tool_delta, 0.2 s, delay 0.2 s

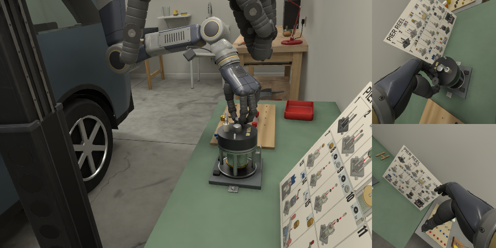R 1 41 257, 0 100 0, 100 0 -8, 96, tips 15 -12 123, 21 106 124, 4 106 125, -13 107 122, -28 104 102. L 114 296 659, 0 100 0, -50 0 87, 18, tips 14 -30 124, 24 -63 125, 6 -63 124, -10 -40 63, -21 -39 56. Base. Camera 1288, -3 42 91, 100 8 0

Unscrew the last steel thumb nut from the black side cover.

R500499500 L501500500500500417485t502488497i499508498m500505498r500499495l500499496 B500500500
